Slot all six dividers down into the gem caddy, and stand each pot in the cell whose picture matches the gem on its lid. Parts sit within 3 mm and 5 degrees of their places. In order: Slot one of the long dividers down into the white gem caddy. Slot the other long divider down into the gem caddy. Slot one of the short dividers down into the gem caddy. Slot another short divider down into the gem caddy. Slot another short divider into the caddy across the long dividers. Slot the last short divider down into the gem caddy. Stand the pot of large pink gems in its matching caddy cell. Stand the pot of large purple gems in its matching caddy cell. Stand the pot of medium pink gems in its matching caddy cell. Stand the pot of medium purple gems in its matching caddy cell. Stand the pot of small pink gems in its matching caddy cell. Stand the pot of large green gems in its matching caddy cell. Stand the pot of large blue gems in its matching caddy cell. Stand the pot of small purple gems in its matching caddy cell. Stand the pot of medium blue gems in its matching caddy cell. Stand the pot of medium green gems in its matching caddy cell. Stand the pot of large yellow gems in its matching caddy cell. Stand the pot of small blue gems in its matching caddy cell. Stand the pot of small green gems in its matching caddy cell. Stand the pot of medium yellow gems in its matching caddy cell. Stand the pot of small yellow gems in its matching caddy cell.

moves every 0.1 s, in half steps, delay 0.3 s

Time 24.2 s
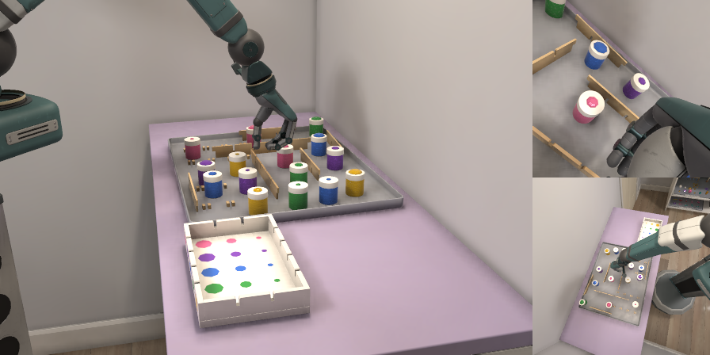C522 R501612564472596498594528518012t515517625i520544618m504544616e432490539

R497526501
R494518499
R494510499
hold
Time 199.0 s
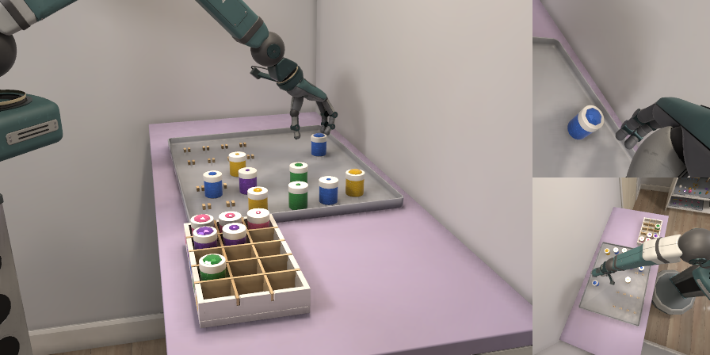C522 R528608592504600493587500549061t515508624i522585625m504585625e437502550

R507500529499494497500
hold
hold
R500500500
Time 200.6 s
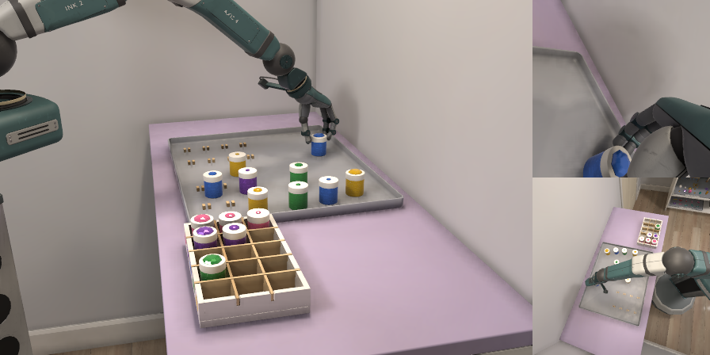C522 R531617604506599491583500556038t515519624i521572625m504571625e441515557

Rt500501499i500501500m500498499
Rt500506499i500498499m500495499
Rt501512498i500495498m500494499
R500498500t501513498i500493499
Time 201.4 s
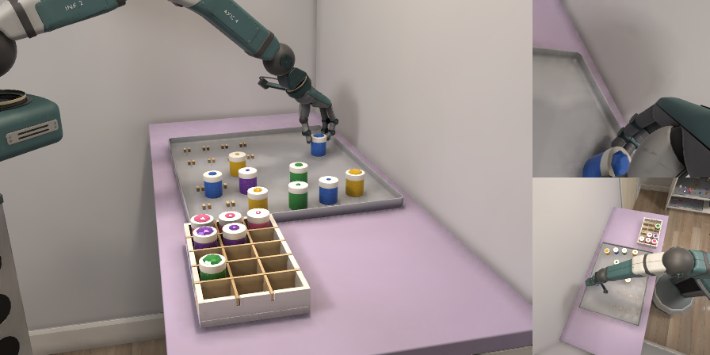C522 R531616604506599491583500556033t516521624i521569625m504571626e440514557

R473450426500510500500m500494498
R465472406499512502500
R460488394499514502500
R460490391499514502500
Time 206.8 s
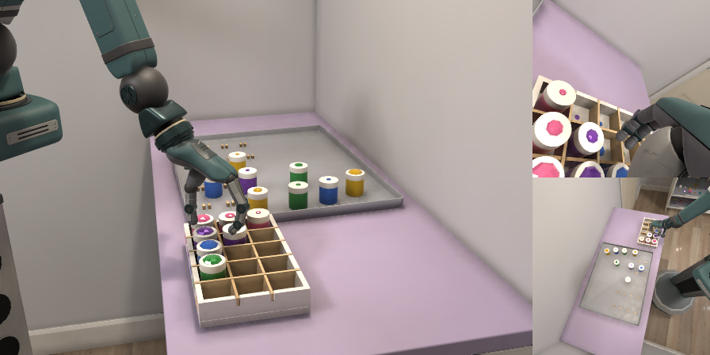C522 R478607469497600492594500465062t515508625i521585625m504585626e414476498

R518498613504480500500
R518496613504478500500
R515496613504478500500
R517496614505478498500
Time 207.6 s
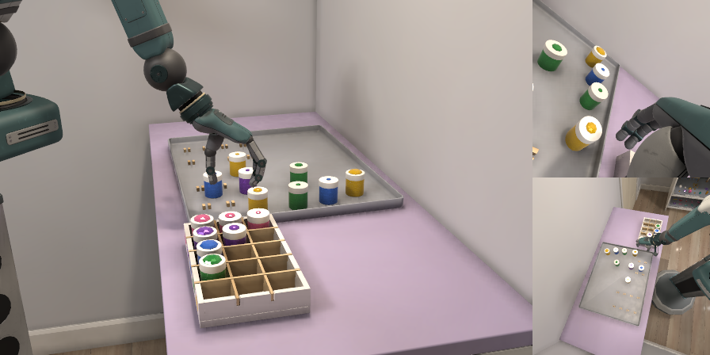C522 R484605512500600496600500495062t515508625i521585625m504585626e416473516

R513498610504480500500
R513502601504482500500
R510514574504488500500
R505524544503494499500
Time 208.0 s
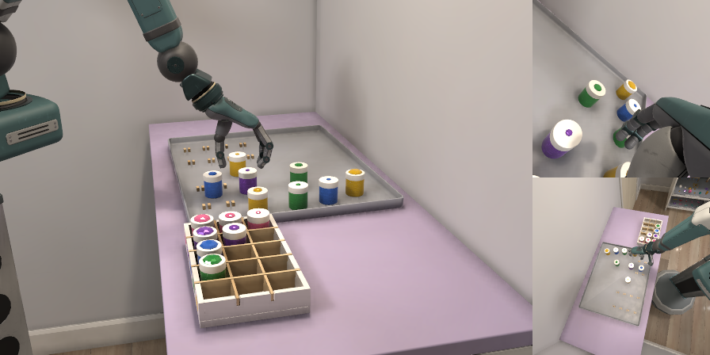C522 R487605534500600498600500510062t515508625i521585625m504585626e417474525

R502520522
hold
R498500504500500500500
hold
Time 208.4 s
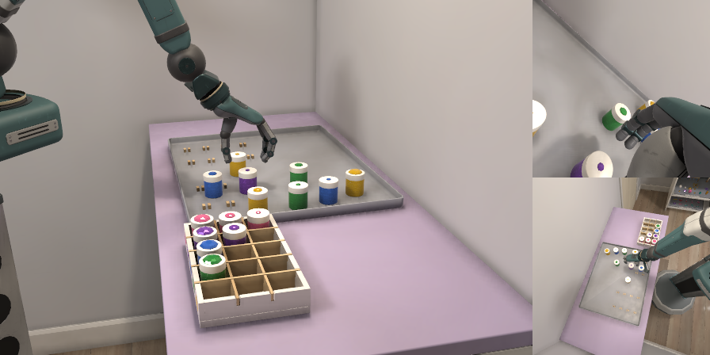C522 R488608544500600500599500516062t515508625i521585625m504585626e421477529

R500502500t500503500i500495500m501495500
R502512501
R501524503i500495500m500495500
R501534503t500503500i500495500m500495500
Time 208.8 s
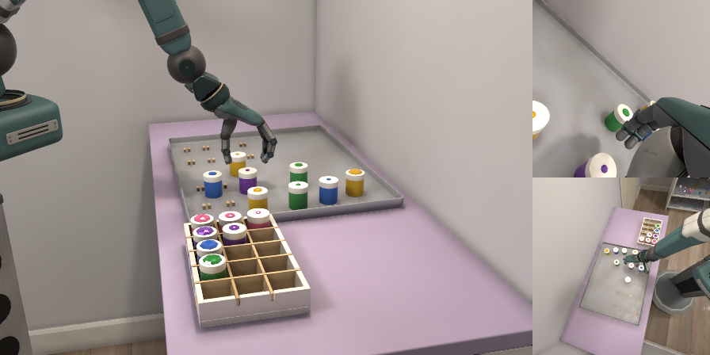C522 R488608544500600500599500516060t515509625i521584625m504584626e421477529

R501534503i500495500m500495500
R500526500t500504500i500495500m500495500
R500516500500500500500i500495500m500495500
R500508500t500504500i500495500m500495500
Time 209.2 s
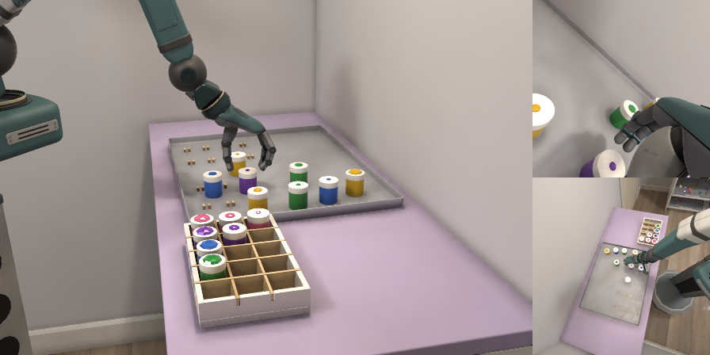C522 R488614544500600500599500516050t515512625i521577625m504577626e425481530

Rt500505500i500495500m500494500
Rt500505500i500495500m500494500
Rt500505500i500495500m500494500
Rt500501499i500495500m500500499
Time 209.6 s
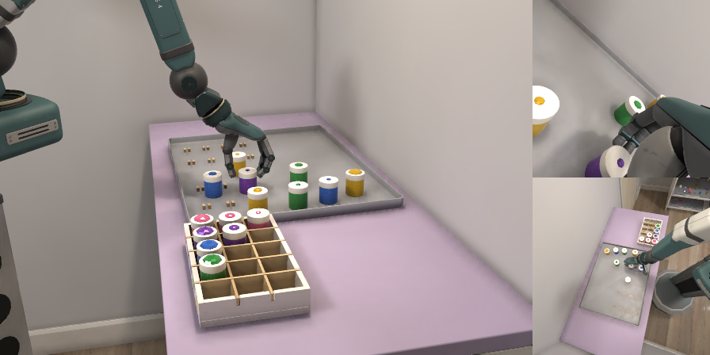C522 R488616545500600500599500516040t515516625i521571625m504571626e427482531

Ri500498500
Rt500508499i500498499m500497499
Rt501513498i500496498m500495499
R500498500t501509499i500497499m500496500
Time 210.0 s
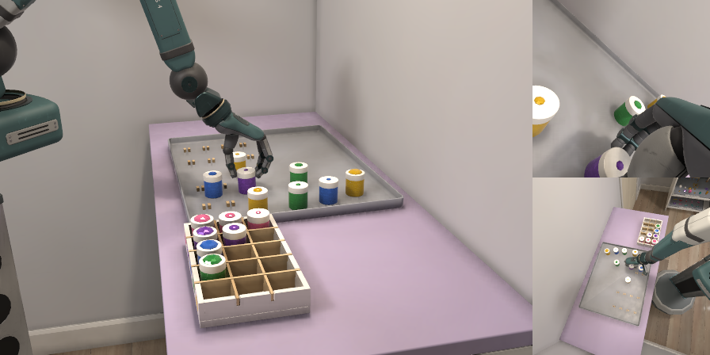C522 R488616545500600500599500516036t515517624i521567626m504569625e427482531

R500480500t500509499i500496499m500496499
R500460496t500510499i500495499m500495499
R501440478500504500500i500494499
R506432455500510500500
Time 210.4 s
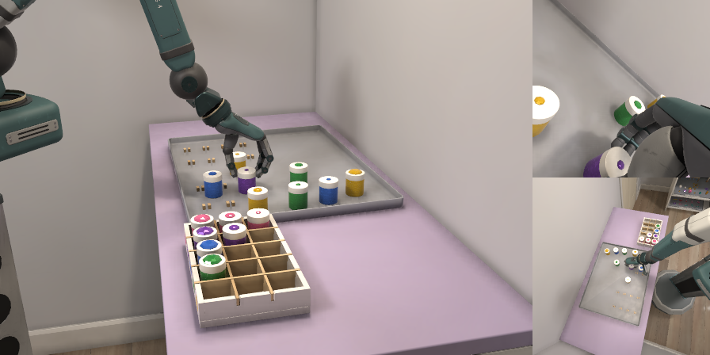C522 R488615544500600500599500516034t515520624i521568625m504569626e426482530

R510444428500518500500t500510498
R514462405500522500500
R514476391500524500500
R514480387499526502500t500512498m500494498
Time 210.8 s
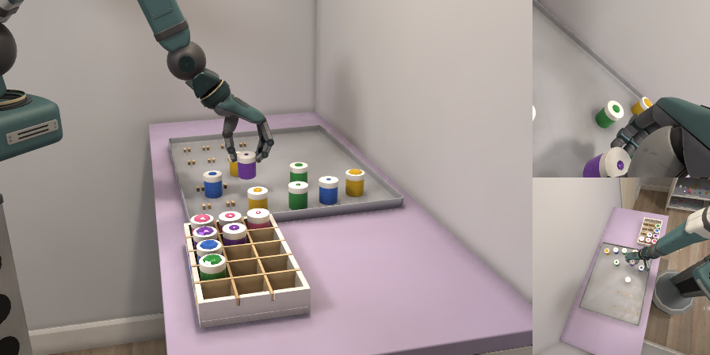C522 R489603537500600500600500509033t515520625i521567625m504569626e417474526

R514480384500526500500t501513498i499493498
R514480384500526500500t501514497i499492498m501493497
R514480384498524499500
R515480382498524499500
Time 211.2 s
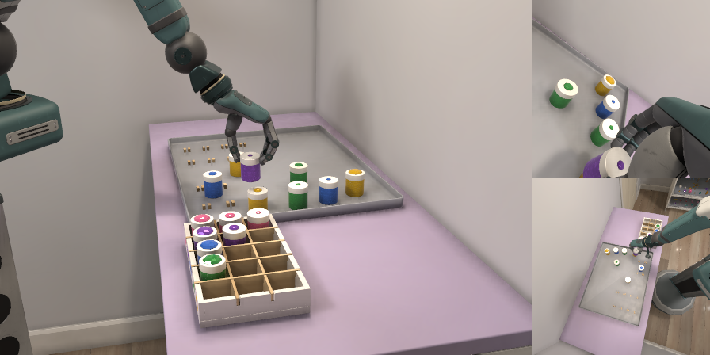C522 R492599515500600501600500491033t515520624i521567625m504569626e415472517

R513480381499524502500m500494498
R512482383499522502500
R512492390498520499500
R511504401498518499500
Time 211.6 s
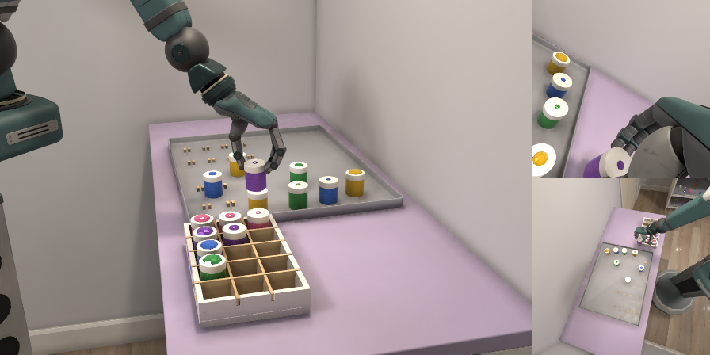C522 R495595493500600501597500474033t516520624i521567625m504568625e414473510

R505522432498512499500
R501534464
R500526488
R500510496t500510499i500495499m501495499
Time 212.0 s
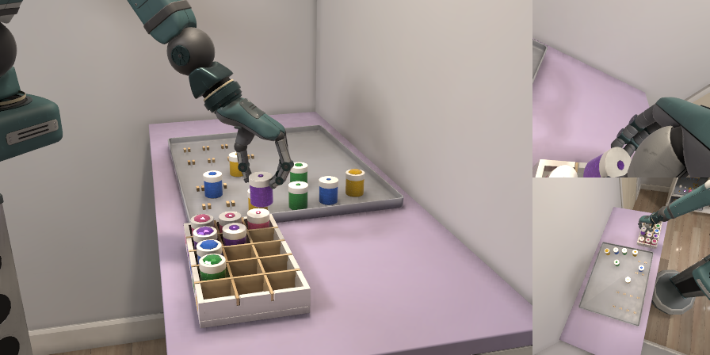C522 R498595474500600501593500463033t516520624i521567625m504568625e416476503

hold
hold
R500516500
R501534498
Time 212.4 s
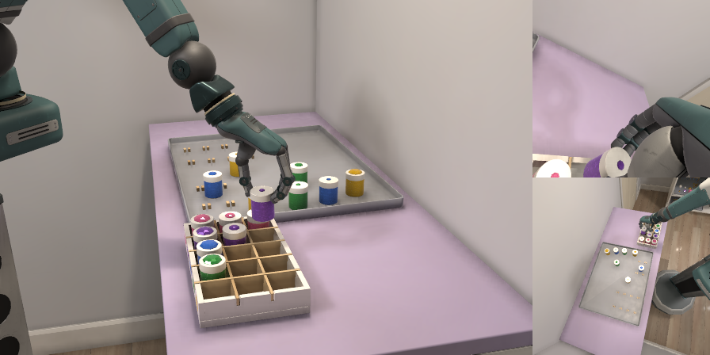C522 R498599473500600500593500462033t515519625i521567625m504568626e418478501

R501548498
R500550500
R500548500
R500542500
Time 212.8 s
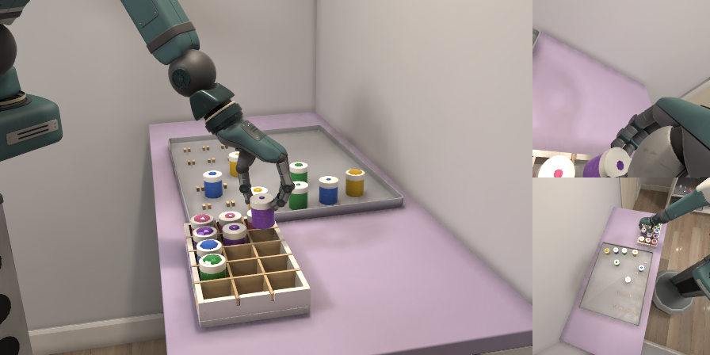C522 R498604472500600500593500462033t515519625i521567625m505568626e421481500

R500534500
R500524500
R499512502
hold
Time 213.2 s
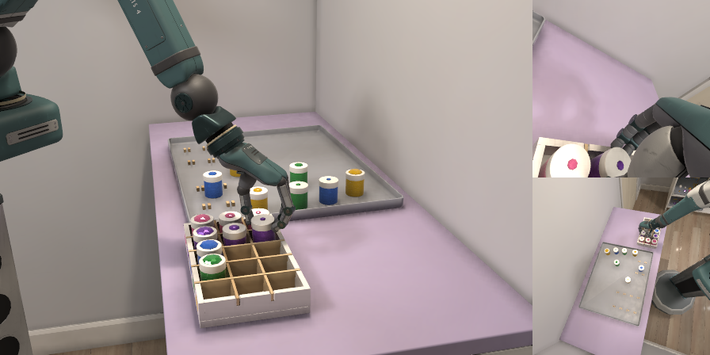C522 R498613472500600500593500462033t515519625i521567625m505568626e426486498

Rt500512498m500494498
Rt500513497i500494498m500493497
Rt500510498i500495499m500495498
R500504500t500503500i500498500m500498500
Rt500499500i500501500m500501500
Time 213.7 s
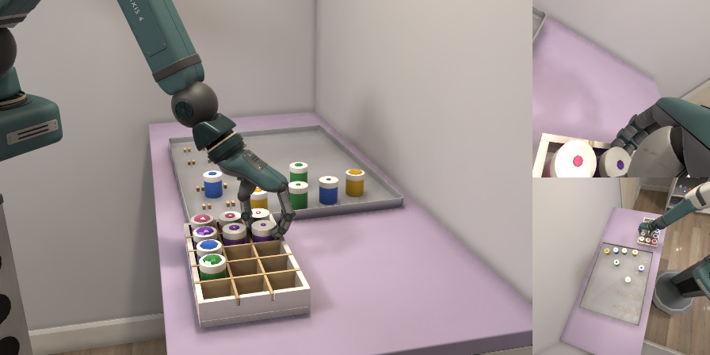C522 R498614472500600500593500462033t515519624i521567625m504568625e427487497

Rt500497500i500504500m500503500
R499496502t500495500i500506500m500506500
R499472502t500486500i500518500m500516500
R495452509t500490500i500515500
R481458542500494500500t500495500
R468478578500488500500i500503500m500503500
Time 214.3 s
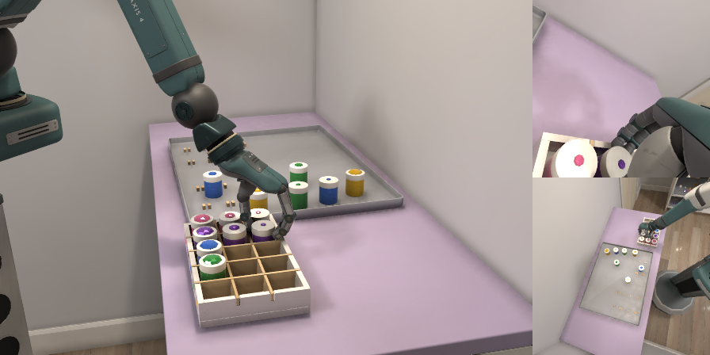C522 R498614473500600500593500462042t515515625i521572625m504573625e426486498

R460494601500482500500
R457502607501480503500t500501500
R457502607501480503500
R456502608502478501500
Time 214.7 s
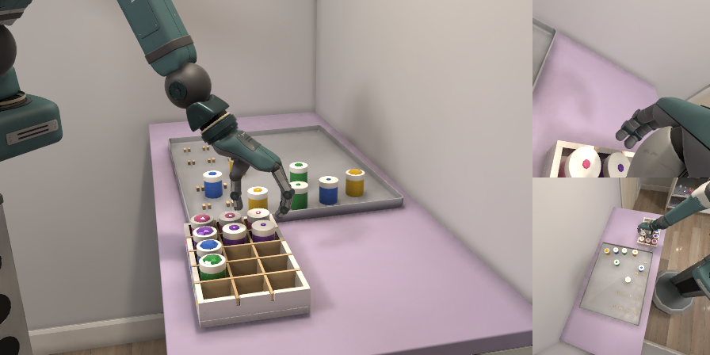C522 R493607483501600500595499468063t515508625i521585625m504585625e421479504

R458502609500476500500
R457502611500476500500
R457504611502474501500
R457502611502474501500
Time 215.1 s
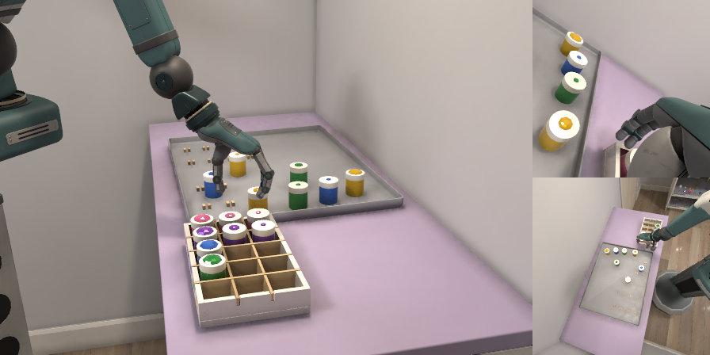C522 R484607504500600500598500482062t515508625i521585626m504585626e418475513

R459502608502474501500
R462502602502474501500
R468502583502478501500
R478502561502484501500
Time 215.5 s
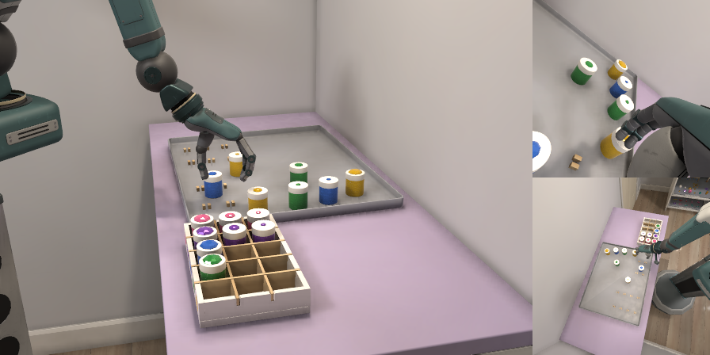C522 R475608525500600500600500501062t515508625i521585626m504585626e415473522

R488500534
hold
hold
hold
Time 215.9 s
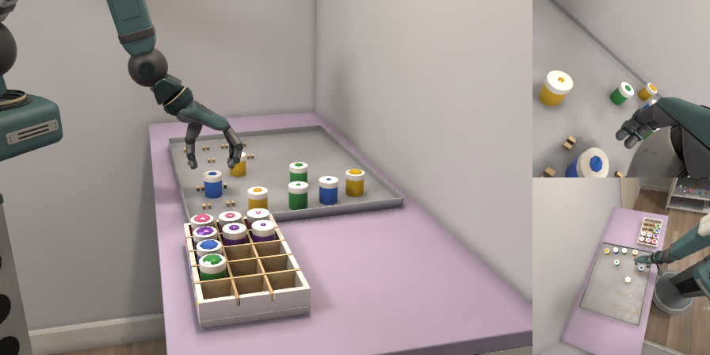C522 R469608539500600500599500514062t515508625i521585626m504585626e414472527

hold
hold
R501514503500498500500t500504500i500495500m500495500
R501528503
R503536504t500504500m500495500
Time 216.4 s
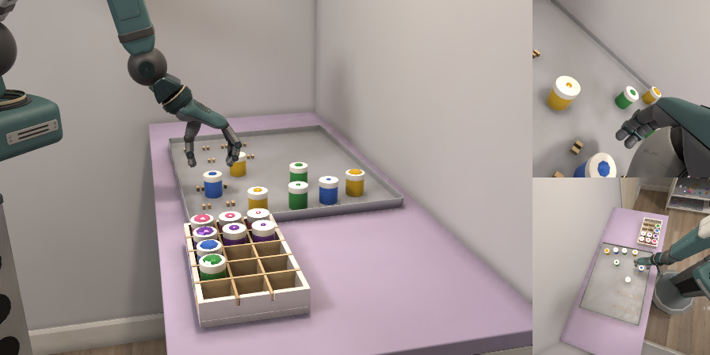C522 R469608540500600500599500514062t515508625i521585626m504585626e413472528

R502532501t500504500i500495500m500495500
R500524500t500504500i500495500m500495500
R500516500i500495500m500495500
R500510500t500504500i500495500m500494500
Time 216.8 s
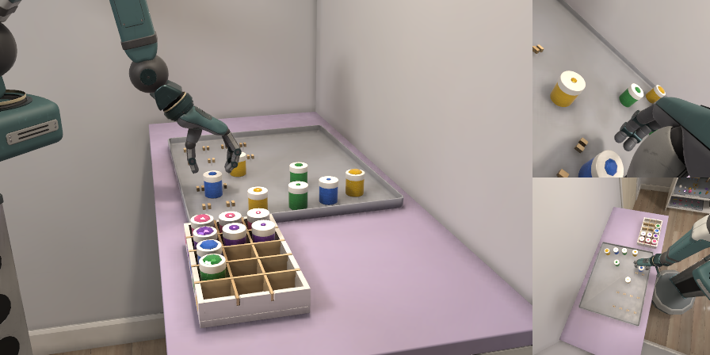C522 R470613540500600500599500515054t515512625i521581626m504580626e420476529

Rt500504500i500494500m500494500
Rt500504500i500494500m500494500
Rt500505500i500494500m500494500
Rt500505500i500494500m500497500
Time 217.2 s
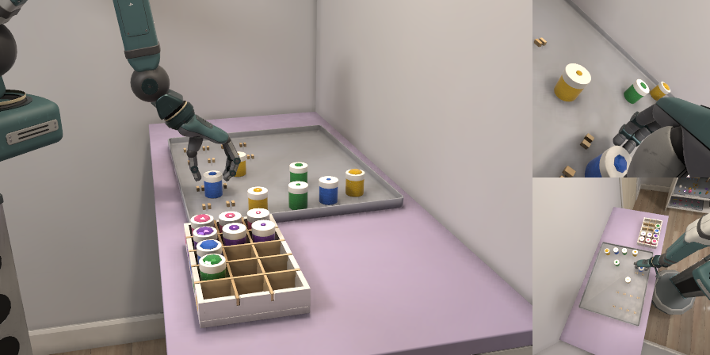C522 R470617540500600500599500515043t515516625i521574626m504574626e422478529

Rt500500499i500494500m500500499
Rt500504499i500498499m500497499
Rt500510498i500496498m500495498
R500498500m500496499
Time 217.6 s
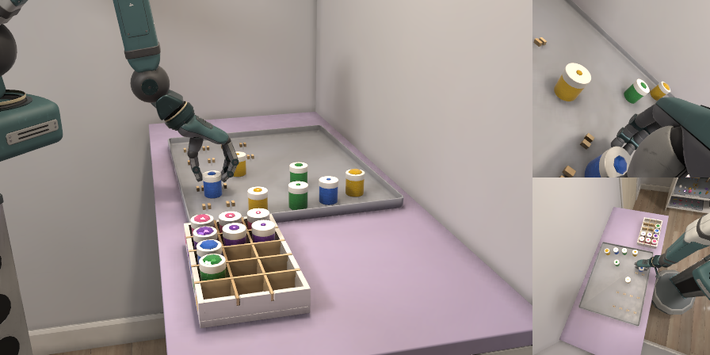C522 R470616540500600500599500515035t515519625i521568626m504570626e422478529

R501482498t501511499i499495499
R502464492500502500500m500496499
R506454464500510500500
R512454436500518500500t500510498
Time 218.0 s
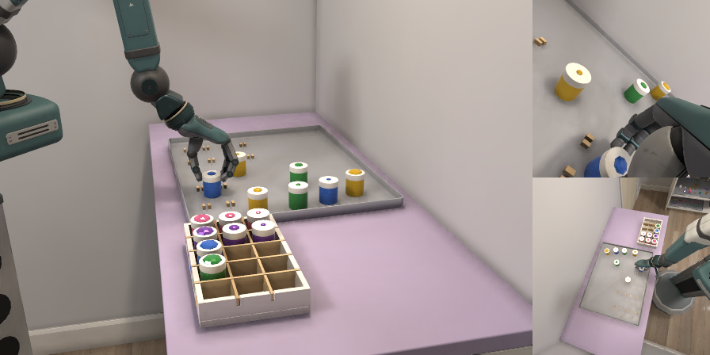C522 R470616540500600500599500515034t515519624i522567625m504569625e421477529

R520462410500524500500
R524472399500528500500t500511498i500493499m500495499
R523476392500528500500t500513498i500492498m500494498
R521478391500528500500t500514497
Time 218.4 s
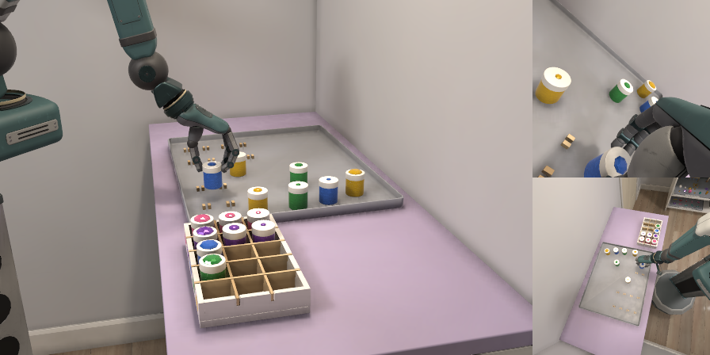C522 R471607532500600500600500507033t516520625i521568625m504569625e413471523

R523476387498528499500
R523478387498526499500
R523478387497524501500
R521478388499524502500
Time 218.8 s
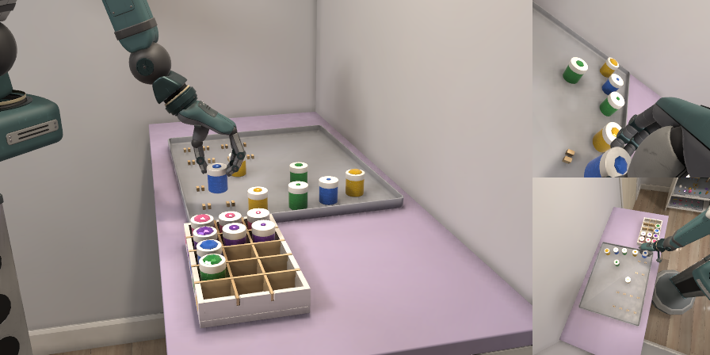C522 R476603511500600501599500486033t515520624i521567625m504569625e410470515

R521476388500524500500
R521476388498522499500
R521476388498520499500
R522480389498520499500
